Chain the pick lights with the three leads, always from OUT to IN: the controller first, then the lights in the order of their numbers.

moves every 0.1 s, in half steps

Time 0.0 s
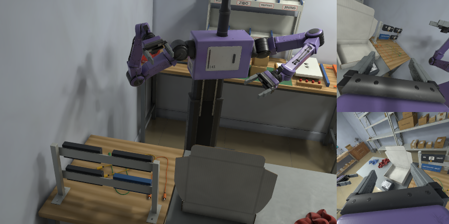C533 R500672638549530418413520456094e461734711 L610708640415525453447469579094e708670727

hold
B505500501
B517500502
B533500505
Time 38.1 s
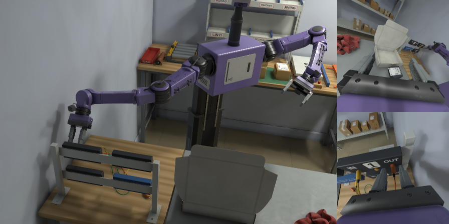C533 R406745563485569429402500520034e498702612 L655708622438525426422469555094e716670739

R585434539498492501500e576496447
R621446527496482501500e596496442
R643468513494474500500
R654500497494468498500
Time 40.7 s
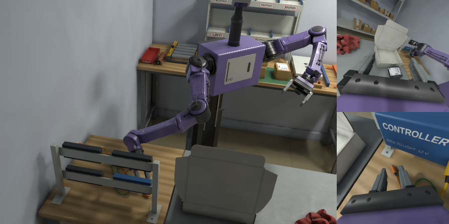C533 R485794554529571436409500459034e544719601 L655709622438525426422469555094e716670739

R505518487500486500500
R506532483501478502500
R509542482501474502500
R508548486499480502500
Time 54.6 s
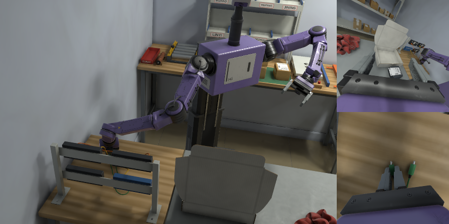C533 R434806620493595531597500523012e517726609 L655709622438525426422469555094e716670739

hold
hold
R501494498500496500500
R500486494500488500500
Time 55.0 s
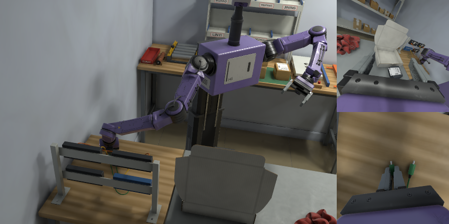C533 R434805620493595530597500524012e517726609 L655709622438525426422469555094e716670739

R501478490498478499500
R500470485498464499500
R500466484498456499500
R503464482500450500500
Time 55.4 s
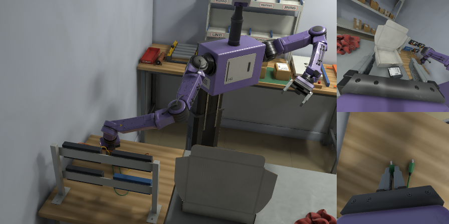C533 R434801618488595528591500541012e520724607 L655708622438525426422469555094e716670739

R503464482499448502500
R505464481499448502500
R506464479500448500500
R506462477500448500500
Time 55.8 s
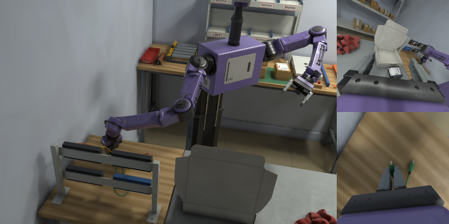C533 R435795615480595523576500565012e526720603 L655709622438525426422469555094e716670739

R506462477500448500500
R508462475500448500500
R511462474500448500500
R511462472500448500500
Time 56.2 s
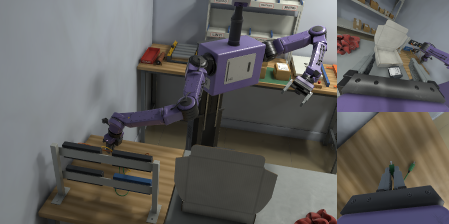C533 R436790611475595517555500583012e530715601 L655709622438525426422469555094e716670739

R513460472500448500500
R513460472500450500500
R514460471500450500500
R514460469500448500500
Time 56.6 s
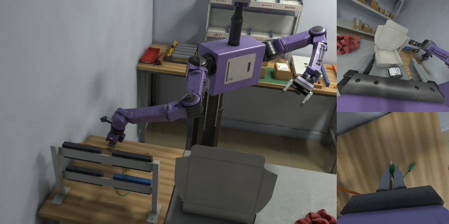C533 R438784607471595510534500594012e535710599 L655709622438525426422469555094e716670739

R517460467500448500500
R517460467500448500500
R519460468500448500500
R519460466500448500500
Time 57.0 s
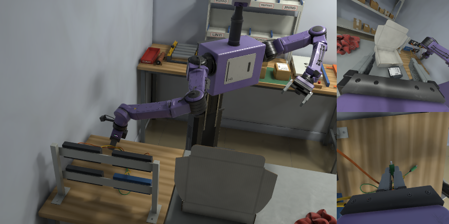C533 R441777601469595501503500600012e538704598 L655709622438525426422469555094e716670739

R520460464500448500500
R520460462500448500500
R522460462500448500500
R523462460500448500500
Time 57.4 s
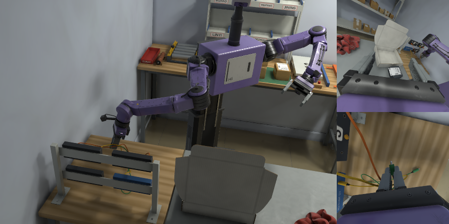C533 R444771595470595492475500597012e541698597 L655709622438525426422469555094e716670739

R523462460500448500500
R525462459500448500500
R526462457500448500500
R526462457500448500500
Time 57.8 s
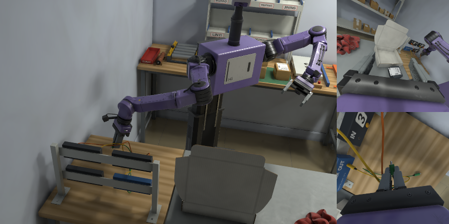C533 R448765589473595485449500586012e543692597 L655708622438525426422469555094e716670739

R526462455498448499500
R527462453498448499500
R529464452498448499500
R530464450500448500500
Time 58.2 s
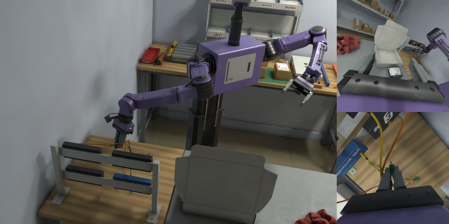C533 R452760582479595477427500569012e544686597 L655708622438525426422469555094e716670739

R530464448500448500500e505470505
R531464446500448500500
R532466442498448499500
R532466440498448501500
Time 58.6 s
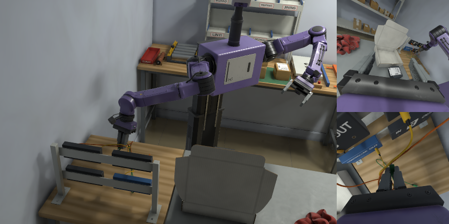C533 R457754573486595472411500546012e545681598 L655708622438525426422469555094e716670739

R532466440498450501500
R529468444498456501500
R525472451500464500500
R518480463500474500500
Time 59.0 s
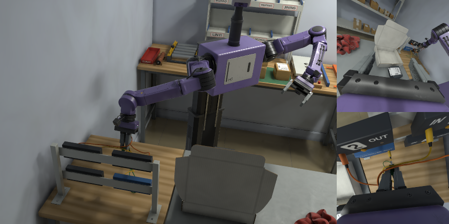C533 R461750566492595469403500526012e545677599 L655708622438525426422469555094e716670739

R510486476500484500500
hold
R503496495
hold
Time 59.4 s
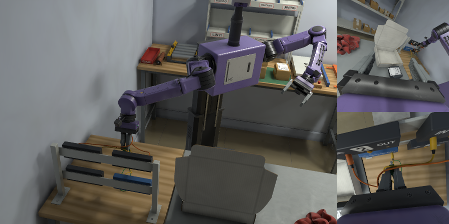C533 R462748563494595469402500519012e545676600 L655708622438525426422469555094e716670739

hold
hold
hold
R500500500
hold
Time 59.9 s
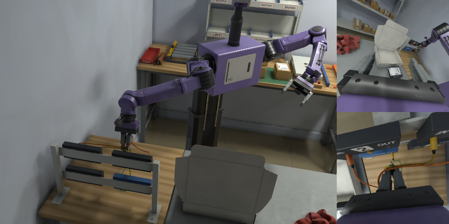C533 R462749563494595469402500519012e545676600 L655708622438525426422469555094e716670739

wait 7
R501500502
R504500518504504499500
R507500537509510496500
R510500556518520494500
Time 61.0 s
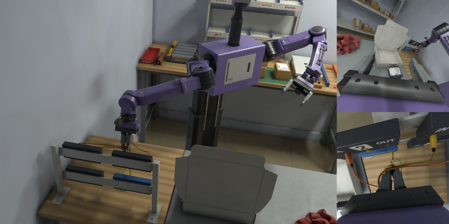C533 R462749564494595470402500520012e545676600 L655708622438525426422469555094e716670739

R513500570522526493500
R514500574527532493500
R512500573527532491500
R512500571528534489500
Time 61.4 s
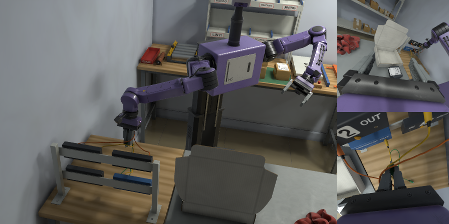C533 R464749575494598483407500536012e548677600 L655709622438525426422469555094e716670739

R513500570528534487500
R514500572529534485500
R514498572527534484500
R514498572522530485500
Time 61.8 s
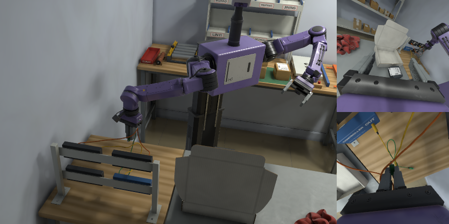C533 R466749586499600499414500552012e548677599 L655709622438525426422469555094e716670739

R514498566520526487500
R513500553515518489500
R510500540510512492500
R506500524
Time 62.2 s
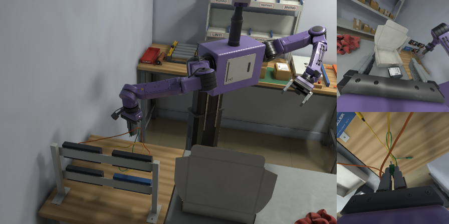C533 R468749595506600507421500562012e547677599 L655708622438525426422469555094e716670739

hold
hold
hold
hold
